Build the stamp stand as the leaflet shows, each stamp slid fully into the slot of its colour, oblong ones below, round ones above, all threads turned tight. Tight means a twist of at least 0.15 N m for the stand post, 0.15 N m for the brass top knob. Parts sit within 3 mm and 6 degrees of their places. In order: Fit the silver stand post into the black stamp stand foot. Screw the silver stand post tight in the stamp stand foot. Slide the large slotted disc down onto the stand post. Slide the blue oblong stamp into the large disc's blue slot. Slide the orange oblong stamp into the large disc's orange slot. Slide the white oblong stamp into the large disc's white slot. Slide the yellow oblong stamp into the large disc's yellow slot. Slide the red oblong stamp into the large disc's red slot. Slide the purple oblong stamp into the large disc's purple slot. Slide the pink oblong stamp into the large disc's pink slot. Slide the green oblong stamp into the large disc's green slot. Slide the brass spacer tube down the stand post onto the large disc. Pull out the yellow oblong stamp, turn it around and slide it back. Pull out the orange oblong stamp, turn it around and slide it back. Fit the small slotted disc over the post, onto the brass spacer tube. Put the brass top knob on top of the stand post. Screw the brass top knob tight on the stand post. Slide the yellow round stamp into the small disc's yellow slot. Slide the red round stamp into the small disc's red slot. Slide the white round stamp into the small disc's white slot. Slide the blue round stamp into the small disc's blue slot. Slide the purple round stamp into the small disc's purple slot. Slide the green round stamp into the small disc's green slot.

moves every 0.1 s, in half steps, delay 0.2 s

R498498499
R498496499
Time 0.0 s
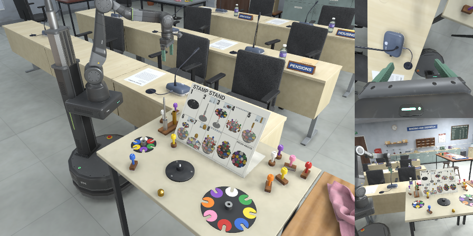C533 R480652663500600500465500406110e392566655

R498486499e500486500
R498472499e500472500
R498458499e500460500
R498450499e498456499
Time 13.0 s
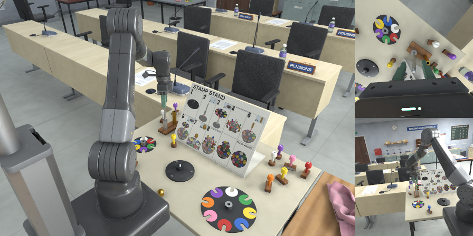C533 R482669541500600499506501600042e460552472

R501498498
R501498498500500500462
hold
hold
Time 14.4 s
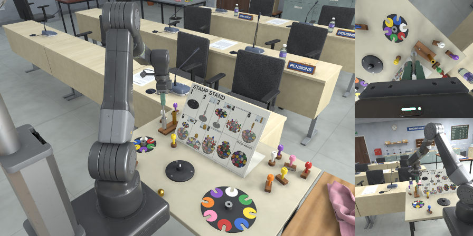C533 R481661528500600500494500600010e459543459

R502494374498450499500
R514494375500450500500
R532494378499450502500
R546494382498450501500
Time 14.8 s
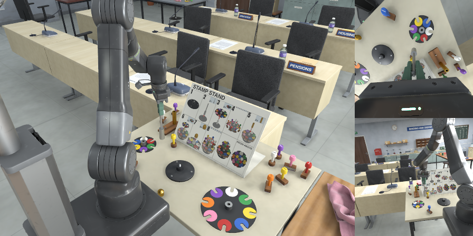C533 R481660502500600501460500592010e458534442

R559494388498452499500
R565496394501454498500
R566498404500462500500
R558500419498470499500
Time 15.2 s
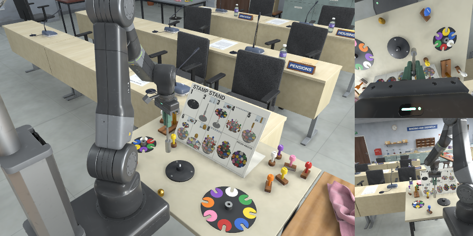C533 R492659478500600500430500572010e462529428

R543504444498484499500
R526508466499494498500
R512506487
hold
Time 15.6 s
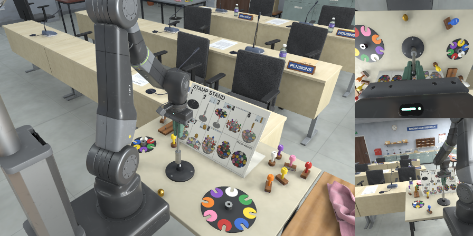C533 R502660465500600500421500561010e464528423

hold
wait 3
R499500502
hold
hold
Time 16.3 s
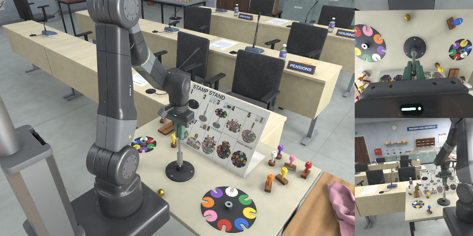C533 R502661465500600500421501561010e465528424

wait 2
R499500502
R499502504
R499506504
R499506504
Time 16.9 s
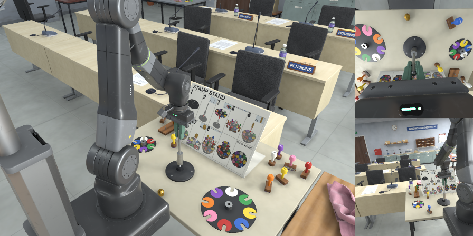C533 R502661465500600500421501561010e465528425

R499508502
R500508500
R499510498
R499510498
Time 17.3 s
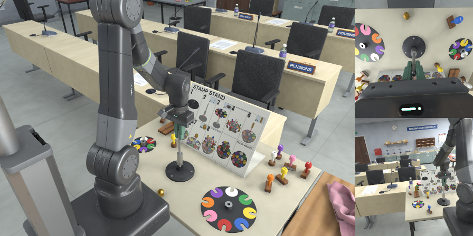C533 R502663466500600500421501561010e466529427

R499508498
R500506500
R500506500500500500500
R500498500
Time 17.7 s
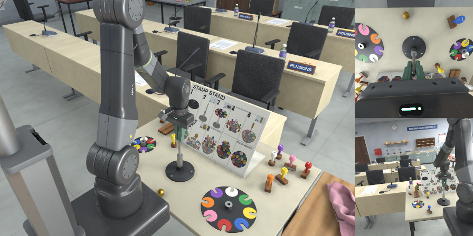C533 R502665466500600500421500561010e467529428

hold
hold
hold
hold
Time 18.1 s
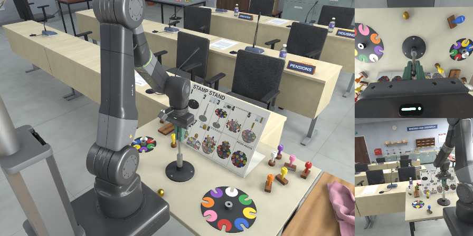C533 R502665466500600500421500561010e467529428

hold
R498500499500524500500
R498500499500554500500
R498500499500586500500
R498500499500610500500
R498500499500620500500
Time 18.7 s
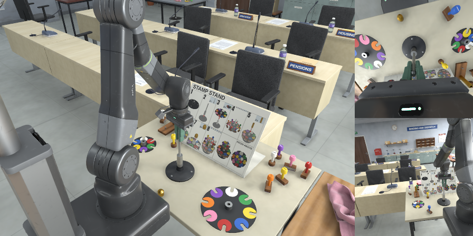C533 R502665466500600500447500585010e467529428

R498500501500622500500
R498500501500624500500
R498500501500624500500
R498500501500624500500
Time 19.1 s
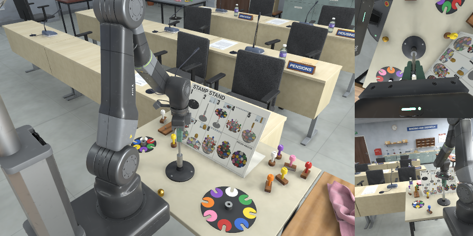C533 R502665466500600500533500595010e467529428

R499500504500624500500
R499500504500624500500
R499500504500624500500
R499500504500624500500
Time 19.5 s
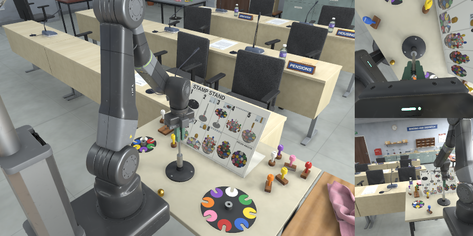C533 R502665465500600500594500533010e467529428

R501500504500624500500
R501500504500622500500
R501500504500622500500
R501500504500624500500
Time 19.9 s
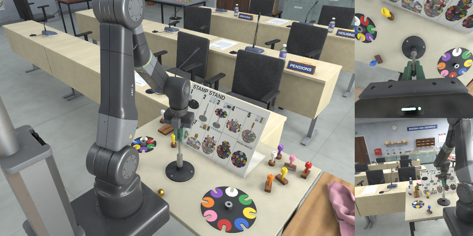C533 R502665466500600500585500447010e467529428

R503500505500624500500
R503500503500624500500
R503500503500624500500
R503500503500624500500
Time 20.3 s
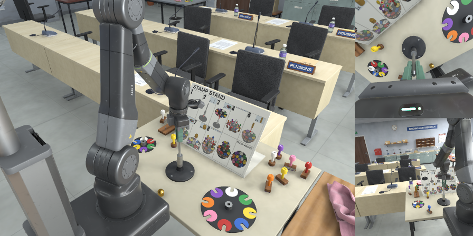C533 R501665466500600500511500401010e467529428

R504500501500624500500
R502500501500624500500
R502500501500624500500
R502500501500622500500
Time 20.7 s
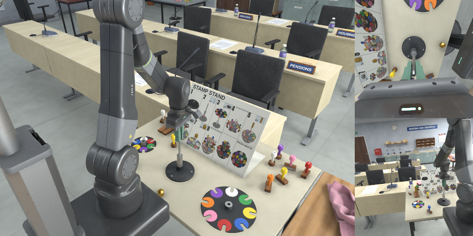C533 R502665466500600500429500430010e467529428

R502500501500618500500
R502500499500598500500
R501500498500572500500
R500500500500538500500
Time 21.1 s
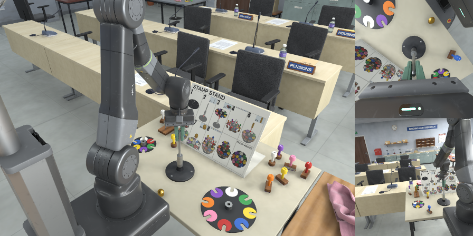C533 R502665466500600500400500505010e467529429

hold
R501500498500502500500
hold
hold
